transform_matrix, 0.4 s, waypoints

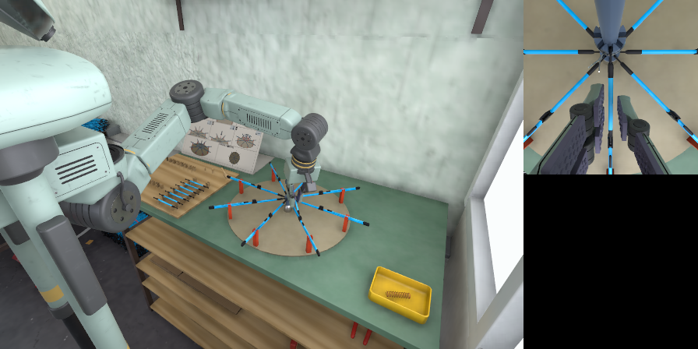R 637 -251 100, 20 19 -96, 70 -71 0, 14. Base. Camera 25 -530 562, 73 48 -50, 54 -84 -1
matrix: 0.680 0.705 0.200 0.637 0.678 -0.709 0.193 -0.251 0.278 0.004 -0.961 0.100; gripper: 0.014
base: 0.000 0.000 0.000

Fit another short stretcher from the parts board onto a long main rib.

matrix: 0.680 0.705 0.200 0.626 0.678 -0.709 0.193 -0.234 0.278 0.005 -0.961 0.130; gripper: 0.013
